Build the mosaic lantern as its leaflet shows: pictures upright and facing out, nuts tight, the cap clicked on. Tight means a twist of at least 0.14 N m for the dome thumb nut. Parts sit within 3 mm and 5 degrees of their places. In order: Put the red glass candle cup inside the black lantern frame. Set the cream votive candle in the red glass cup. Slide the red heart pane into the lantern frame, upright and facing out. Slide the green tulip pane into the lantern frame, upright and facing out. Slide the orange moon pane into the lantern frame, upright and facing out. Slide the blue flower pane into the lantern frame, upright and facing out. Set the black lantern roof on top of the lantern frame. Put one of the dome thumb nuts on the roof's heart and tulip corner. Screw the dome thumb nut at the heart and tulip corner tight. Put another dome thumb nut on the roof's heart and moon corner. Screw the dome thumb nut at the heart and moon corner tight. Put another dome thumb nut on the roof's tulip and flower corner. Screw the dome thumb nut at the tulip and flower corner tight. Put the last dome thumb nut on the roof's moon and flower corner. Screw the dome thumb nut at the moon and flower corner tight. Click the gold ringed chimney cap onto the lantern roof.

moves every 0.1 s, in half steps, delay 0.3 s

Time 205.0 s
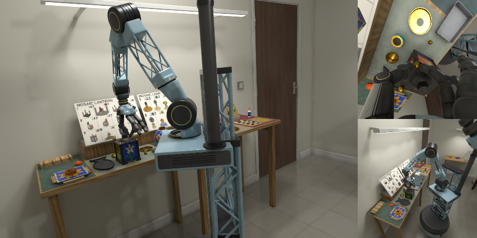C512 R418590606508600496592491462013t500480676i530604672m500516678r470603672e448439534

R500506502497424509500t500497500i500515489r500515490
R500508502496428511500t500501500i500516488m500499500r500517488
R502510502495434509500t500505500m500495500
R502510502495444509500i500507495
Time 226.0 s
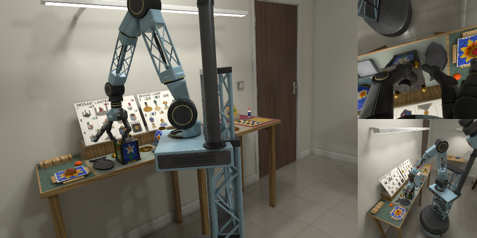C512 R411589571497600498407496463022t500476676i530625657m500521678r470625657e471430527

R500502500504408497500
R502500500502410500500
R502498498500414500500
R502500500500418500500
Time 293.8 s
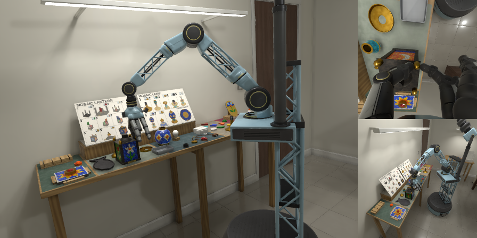C512 R432592585502600498550497414014t500479676i530606671m500516678r470606670e527457595

R502498500496594501500i500501499m500495498e510488460
R502500498498592500500
R502500498500590500500
R502500498500588500500i500499500
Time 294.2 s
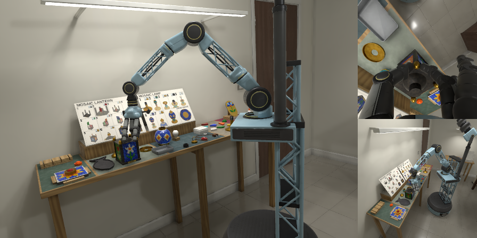C512 R431592586499600492476492403014t500479676i530603673m500516678r470603672e528456590

R501500496500588500500
R501500496500588500500
R500500498500588500500
R500500498500588502500e503506441
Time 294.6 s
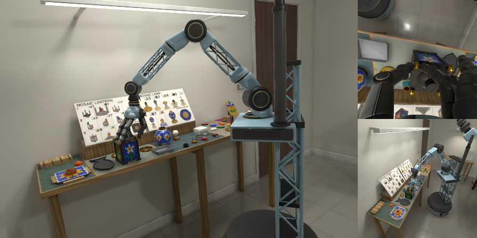C512 R432592586494600495420492441014t500479676i530604672m500516678r470603672e529454581

R500500498502586502500
R499500496502586500500
R500500498500588500500
R500500498500588500500
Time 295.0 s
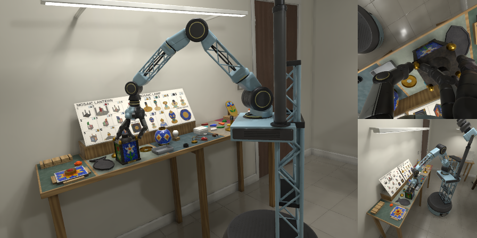C512 R432592586492600500400492503014t500479676i530603672m500516678r470603672e530454570

R500500498500588500500
R500502500502588500500
R500502500502590500500e487530441
R500502500500590500500
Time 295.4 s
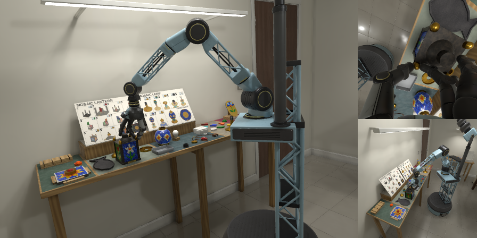C512 R432591586494600505424492564013t500480675i530603672m500516678r470603672e529457558

R500502500498592500500
R500502502498594500500
R500502502496596499500e484534462
R502502502494598501500
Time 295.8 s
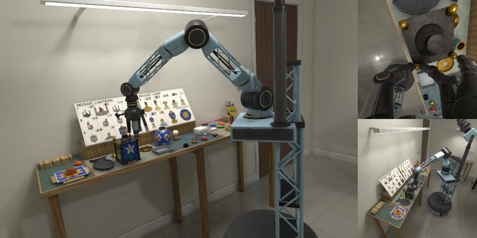C512 R432591586499600508481492598013t500481675i530603672m500517678r470603672e527463547

R502504502494598503500
R502504500495598505500
R502504500495600507500
R504504499495598507500e501522465
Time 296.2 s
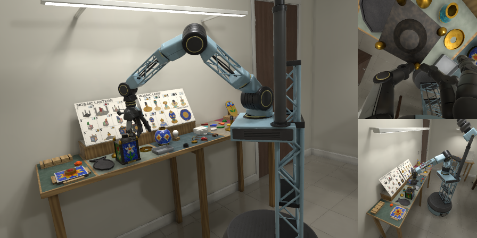C512 R432591586503600505551494586013t500481675i530603672m500517678r470603672e524469540

R502504498497594505500
R502504498498590502500
R502504498500586502500
R499504496500570500500
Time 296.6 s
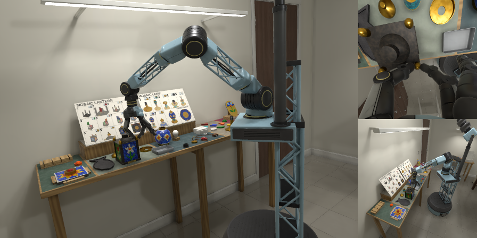C512 R432591586500600500596500528013t500481675i530603672m500516678r470603672e523473533

R500504498500528498500
R500504500500482500500t500503500m500496499
R502500502500442500500t500501500m500499500e503482520
R500496502500418498500t500499500m500501500
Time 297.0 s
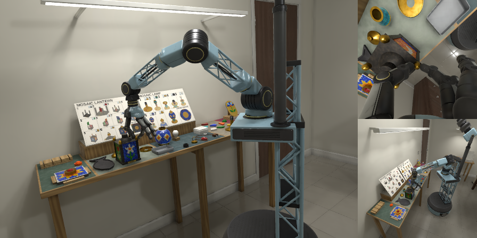C512 R432591586499600501594501467013t500480675i530603672m500516677r470603672e523479526

R500494502501406496500
R500490502501404496500t500499500m500501500
R500492500501402496500t500498500m500501500
R498496500503400493500i500504498m500503500r500504498e500482528
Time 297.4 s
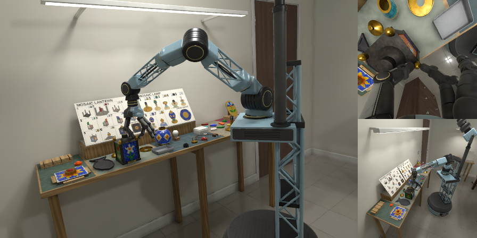C512 R432591585500600500600500500014t500480676i530603672m500517678r470603672e523476530

R498496500507400493500t500498500i500513492m500503500r500512492
R500496498508402497500t500498500i500515490m500503500r500516489
R500498500506402497500i500515489r500515489
R500500502504404499500i500511492r500511492
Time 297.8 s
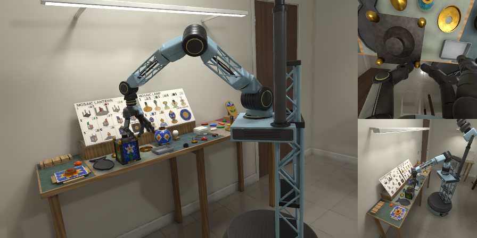C512 R432590586503600502574496568017t500478676i530603672m500519678r470604672e524470538

R500500500502406500500i500507494r500507495
R502498500502408500500i500504497e516470536
R502498502500410500500i500502498r500501499
R500500500500412500500
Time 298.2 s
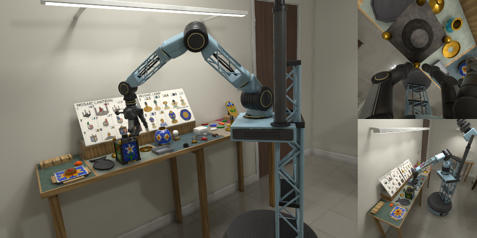C512 R431590586501600508508492599022t500477676i530620661m500521678r470621660e526465544

R500498502500412500500r500502498
R502500500500412500500i500503497
R500498500498412500500r500503497e508482549
R500500500498412500500
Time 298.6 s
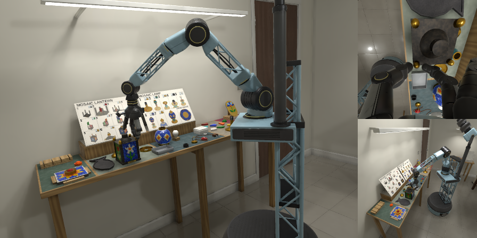C512 R431590586496600508443492582022t500476676i530623658m500521678r470623659e529459553

R500500502498414500500
R500500502500416500500
R500498502500416500500
R500498500500414500500
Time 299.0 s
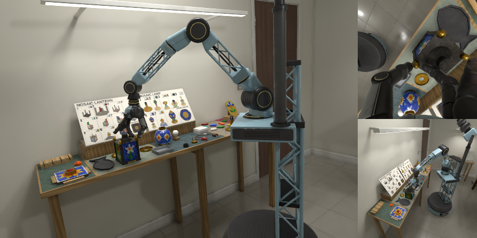C512 R431590585493600503404492528022t500476676i530622659m500521678r470622659e531455564

R500500502498412500500
R500502502498412500500
R500500502500412500500e492506542
R500498500500410498500
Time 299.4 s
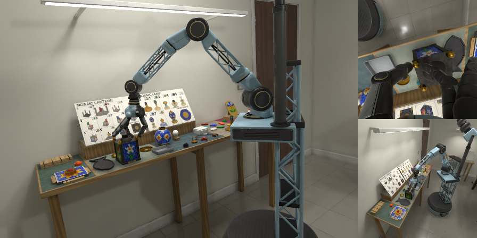C512 R431589585493600498407492465022t500476676i530623659m500521678r470622659e531453575

R500500498500410498500
R500502502502408500500
R500500500504404499500
R500500498506402501500
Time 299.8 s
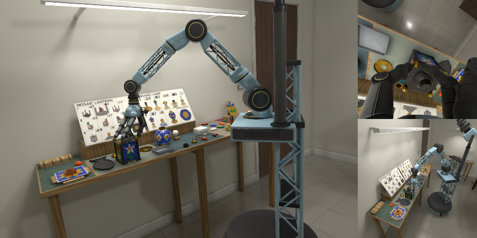C512 R432589585496600493449492414022t500476676i530623659m500521678r470622659e530454585

R500504498508400501500
R502502500509400503500e499502516
R502500500507400505500
R502502500505400505500
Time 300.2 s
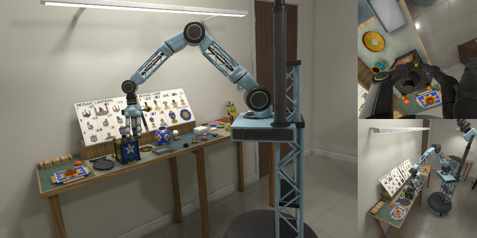C512 R432590585501600494519494402022t500476676i530623659m500521678r470622659e528456593

R502506502503402504500
R500508502500408502500t500502500i500502498m500498500r500502498
R500508502500424500500t500505500m500495500
R500508502500446500500
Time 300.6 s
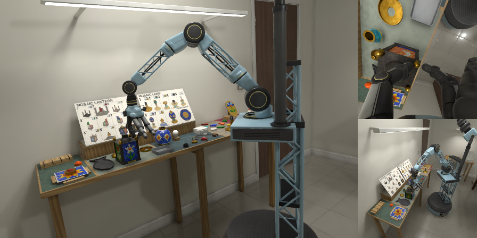C512 R432590585500600500582500442022t500476676i530623659m500521678r470622659e528457598

R500504500500474500500t500505500m500495500r500503497
R502500498500492500500t500501500m500499500
Rt500503499i500502499m500495498r500502498
R500502500t500504498i500498502m500494497r500498502
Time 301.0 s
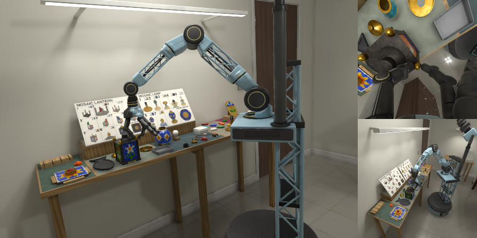C512 R432592586499600500600501496016t500479676i530622660m500518678r470621660e527459606

R500502500500512500500t500506498i500495504m500493497r500496503
R500502500500542500500i500492506m500493498r500495504
R500500498500570500500r500495504
R500500498498586498500i500493505r500494504
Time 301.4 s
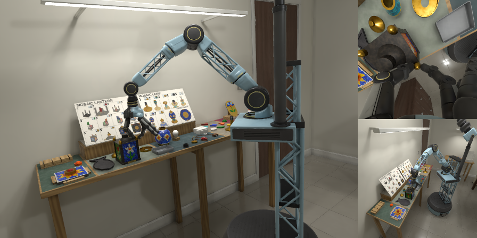C512 R432592585499600500600501500015t500480676i530622660m500517678r470620661e527459606

R500500498498594498500i500492505r500496503
R500500500497598496500
R500500500495602495500i500494504r500497502
R500500500491604495500i500494503m500494498r500498501
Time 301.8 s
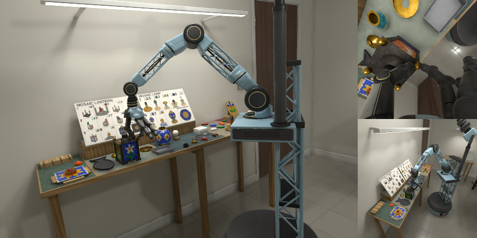C512 R432592585500600500590500456014t500480676i530614666m500517678r470614666e527458601

R500498500491604497500
R502498500492602499500r500498501
R502500500494598499500r500496502
R504500499496596501500e510490460
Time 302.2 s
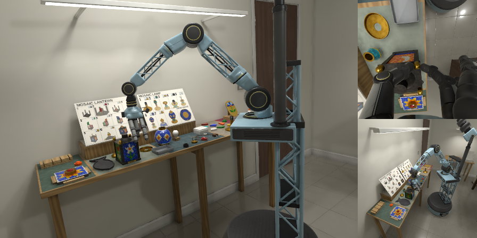C512 R432592585502600496534496406014t500480676i530606671m500516678r470610669e527457595

R502500498498592500500r500496502
R501498496498588500500r500496502
R502500498500588500500
R501500496500588500500
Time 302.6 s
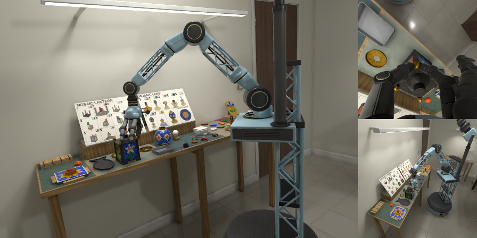C512 R431592586497600492460492409013t500480676i530602672m500516678r470606670e528455589

R501500496500588500500
R499500496500588500500e503500441
R499500496500588500500
R499500496502588500500
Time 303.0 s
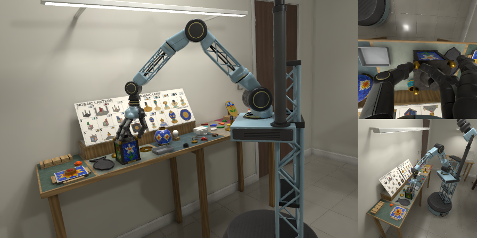C512 R432592586493600496412492453013t500479676i530602672m500516678r470603672e530454580

R500500498502586500500
R499500496500586500500
R497500496500588502500
R498500498502588500500
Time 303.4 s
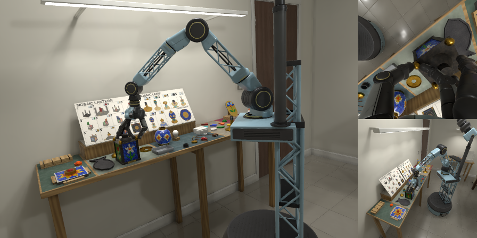C512 R432592586493600501402493518013t500479676i530602672m500516678r470603672e530455568

R500502500502588500500e491526441
R500502500500590500500
R500500500500590500500
R500502502500592500500
